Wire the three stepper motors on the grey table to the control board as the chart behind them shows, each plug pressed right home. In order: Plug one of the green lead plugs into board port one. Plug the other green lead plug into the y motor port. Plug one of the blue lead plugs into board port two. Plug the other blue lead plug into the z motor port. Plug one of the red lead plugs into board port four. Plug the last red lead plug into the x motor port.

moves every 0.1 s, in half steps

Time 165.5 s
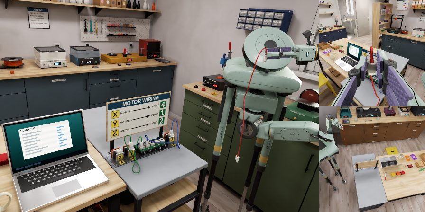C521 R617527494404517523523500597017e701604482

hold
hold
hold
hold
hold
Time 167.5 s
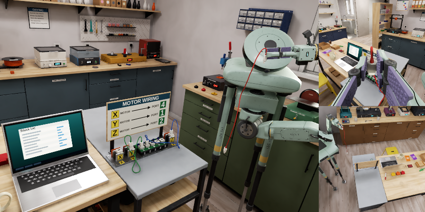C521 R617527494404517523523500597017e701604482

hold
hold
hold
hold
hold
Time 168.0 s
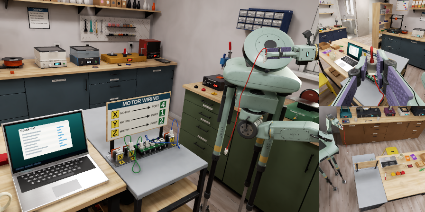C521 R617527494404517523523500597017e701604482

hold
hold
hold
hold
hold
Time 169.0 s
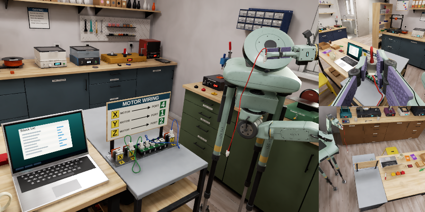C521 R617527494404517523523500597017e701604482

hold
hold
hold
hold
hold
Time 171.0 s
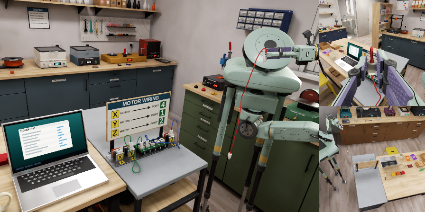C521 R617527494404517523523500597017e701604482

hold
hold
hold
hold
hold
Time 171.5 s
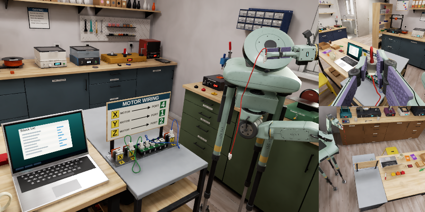C521 R617527494404517523523500597017e701604482

hold
hold
R486500502
R471500502
R461502502
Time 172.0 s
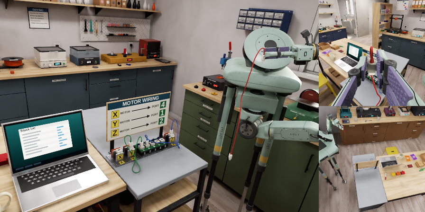C521 R614527494404517523523500597017e700603481

R457502504
R449502507500502500500
R441502505
R432502506
R424502507
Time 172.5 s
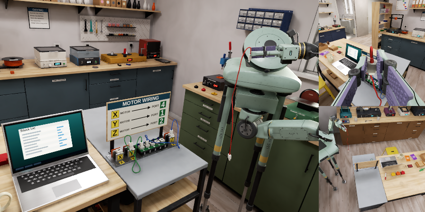C521 R600528496404517524524500597017e695599478

R416504506500502500500
R408506507
R402508504500502502500
R401510502500502502500
R403512498
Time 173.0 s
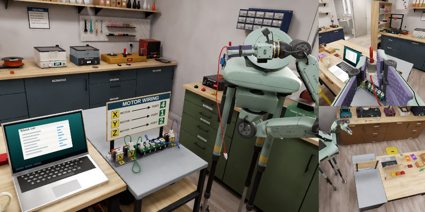C521 R575529497405517526526500596017e685592474

R409514497500502500500
R416516496500504500500
R424516493
R433516490502502502500
R441516491500502502500
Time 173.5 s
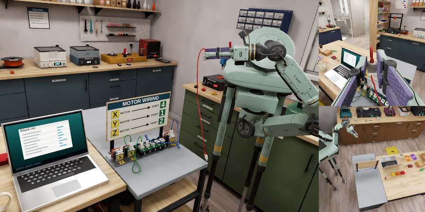C521 R554533496406518529529500596017e674588469

R451518493500502500500
R459518490500502500500
R467518489
R475518490500502500500
R483518493
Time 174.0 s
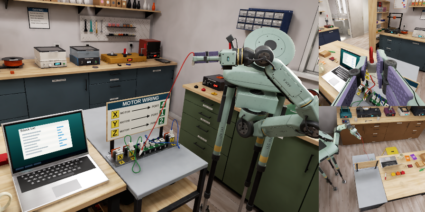C521 R543538494406518531531500595017e667588466

R491514495
R496512497
R498512498
R498514498
R498514498
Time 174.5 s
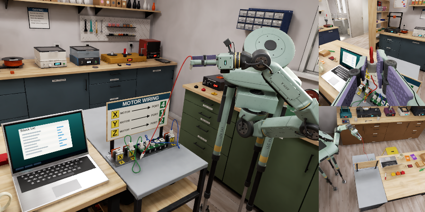C521 R542542493407518531531500595017e667590465

R498514498500502500500
R498514498
R498512498
R498512498
R488536486500506500500
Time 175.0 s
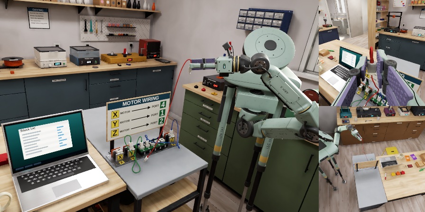C521 R541545492407518532532500595017e668592464

R474564468500514500500
R464584454502520500500
R461594450500524500500
R461594452500524500500
R461594452500522500500
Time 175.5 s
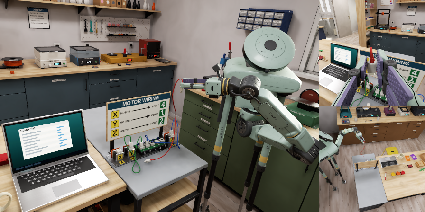C521 R533566482414517547548500588017e656613452

R459596448500522500500
R461596450500524498500
R461596450500524498500
R459596450498522500500
R457598451498522500500
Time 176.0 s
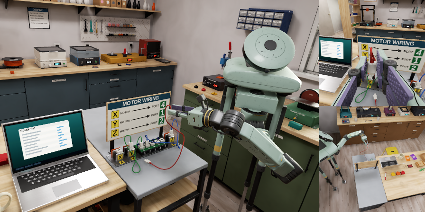C521 R522591469426517565566500575017e639634448

R455596459500520500500
R452598469500516498500
R449598478498512498500
R445600490498510500500e450530509
R445600504500508500500
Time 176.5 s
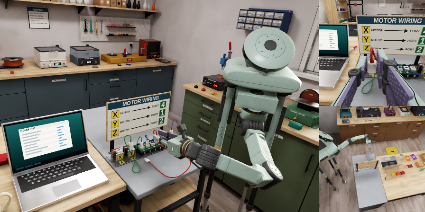C521 R510617461436517575576500565017e623644450

R460586537500504500500
R482568570
R502546595498500500500
R515534607
R518528612
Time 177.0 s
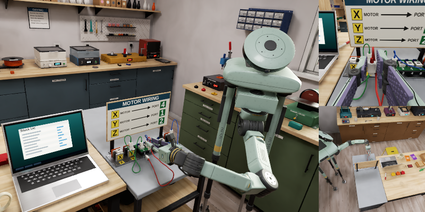C521 R505634480438518576577500563017e625657452

R520528612
R518528612
R518526610
R516524597
R516524585
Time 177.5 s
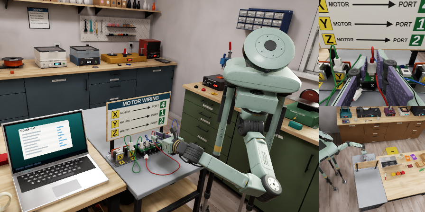C521 R510641508438518576578500563017e632664454

R512524568
R510522556
R507520548
R508518544e504500501
R505514535e502498500
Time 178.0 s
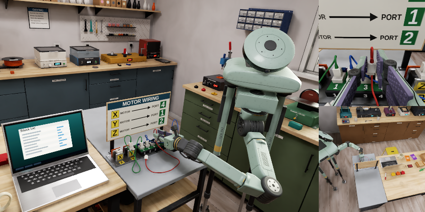C521 R513647523438518576578500563017e633666455

R504510525e502500500
R502506512e500502500
R501502504
hold
hold
hold
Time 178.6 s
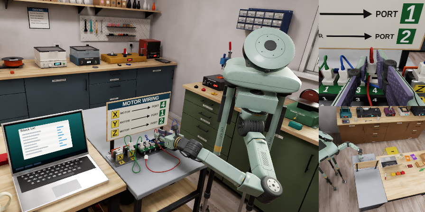C521 R513648527438518576578500563017e633666455

R503500507498500498500
R506502511497500493500
R505508509
R502514502
R500516500
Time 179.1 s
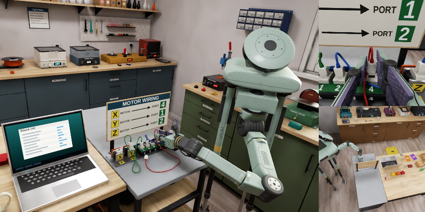C521 R514650528439520576578499563017e634664454

R498512500
R498508502
R497506504
R500506502
R500508502
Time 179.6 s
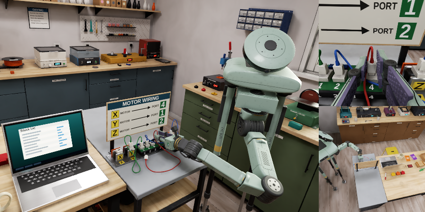C521 R514651528438520576578499563017e634665455

R500514502
R498518502
R498520502
R498524502
R498524502
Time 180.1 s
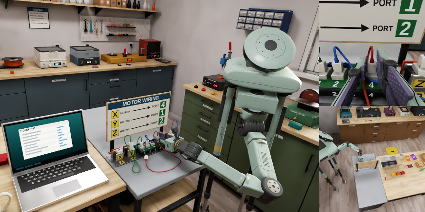C521 R514653528438519576578499563017e635668456

R498520502
hold
hold
R498510502
R498506502
R498502502
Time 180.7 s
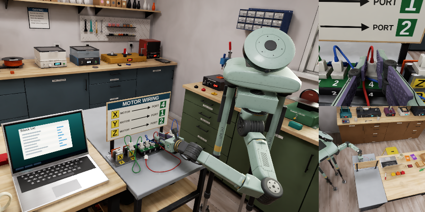C521 R514653528438519576578499563017e635668456

R498500502
hold
hold
R498502500500500500510
R500500498500500500506
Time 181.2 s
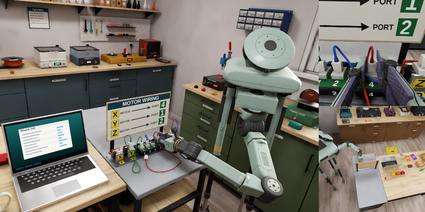C521 R514653528439520576578499563019e634667455

R515492482
R527480466498498500525
R526476457494488497500
R517480464491476493500
R506484471489468490500
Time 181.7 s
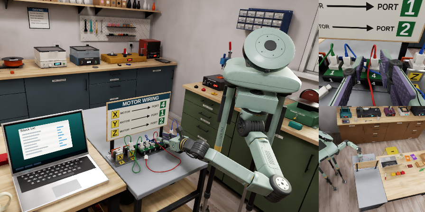C521 R519649521433525570572499570034e643660453

R501488478490464488500
R497490479490464488500
R499488482492464487500
R499488482494464487500
R500490484494464485500e503388510
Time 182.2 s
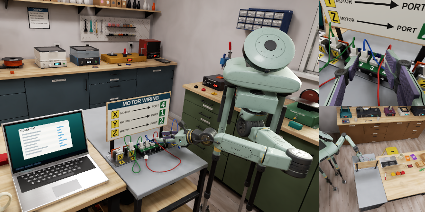C521 R518646515418538543546500589050e650621450

R500488484494464485500e487464504
R497488477496464487500e482498497
R497486477496464487500
R499486480498462486500
R499488482498462484500
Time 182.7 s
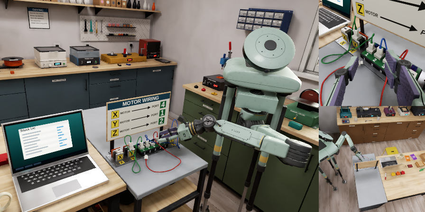C521 R518643510414550514516499599050e645613451

R499490482498464484500
R499488482500464484500
R499488480500464484500
R499488482502464484500e448468511
R501490482502464484500e442484508
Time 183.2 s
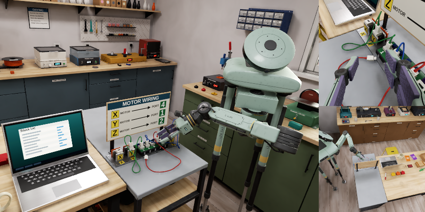C521 R518640505422562487483499599050e633602454

R496494483504466484500e435502505
R494500487505466482500e432496508
R489506490509468479500
R487508492509468479500e431492516
R487510492509470479500e429510514
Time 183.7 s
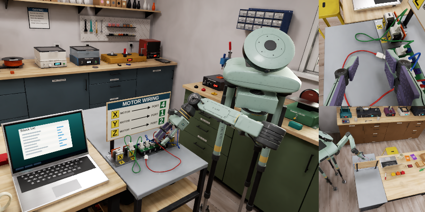C521 R516640502440575471455499589050e617600456

R487512492511468477500e433506516
R485512492513470480500
R485510494515468482500
R487510494515470482500
R487510492515470482500
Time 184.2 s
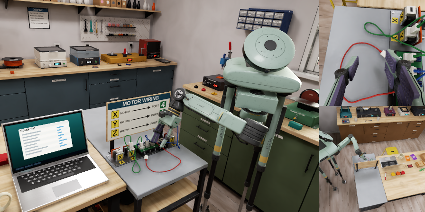C521 R512643500464587467432499573050e602600461

R487508492516468484500
R487508494518468486500
R487510494520470487500
R485510494520470487500e474500514
R485510494520470489500
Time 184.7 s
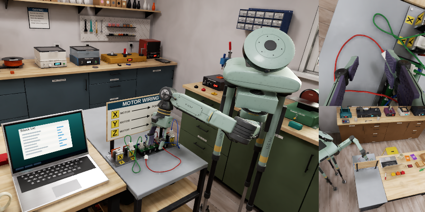C521 R509645498485596476414499551050e593601465

R485508494520470491500
R485510494522468491500
R485510494521468493500
R485510494523470493500
R485508494523470495500
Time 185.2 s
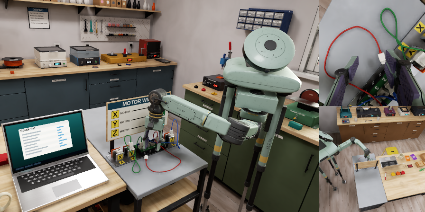C521 R505648497498600493403500525050e588605467

R485508494523470497500
R484510496523470497500
R486508496520472499500
R486508496518474499500
R488506496516478500500
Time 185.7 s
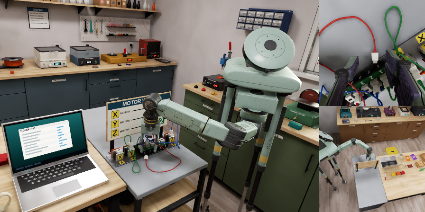C521 R501650496500599512400500499050e586610467

R492504497512484500500
R496502497
R498500500502498500500
hold
R500500500
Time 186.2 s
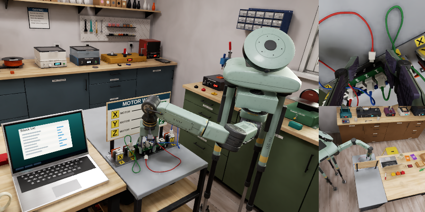C521 R500650495499598517400500492050e586611466

R500504500500500500475
R499518504500502500500
R499536506500506500500
R499548508500508500500
R497552510500506502500
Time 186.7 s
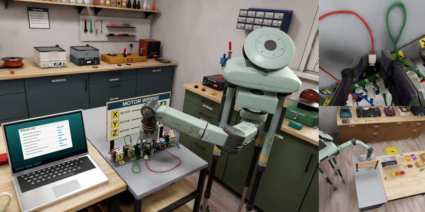C521 R500657496499598517400500495030e586615466

R499544508
R499536506500502500500
R499526504
R499520504
R500510502
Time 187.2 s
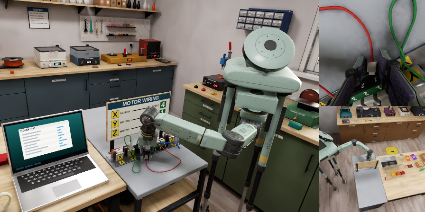C521 R499666498500598517400500497025e586619465

hold
hold
R500502500500500500475
hold
hold
hold
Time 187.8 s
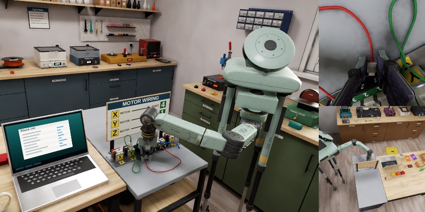C521 R499666498499599517400500497018e586619465

hold
hold
hold
hold
R500470500494510499500
R502440498486520500500
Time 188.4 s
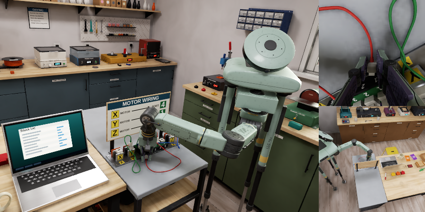C521 R499664498500599516400500499017e586617465

R503436496482528501500
R505454495479532503500
R505474493479532503500
R507484491481532505500
R507488491481532505500
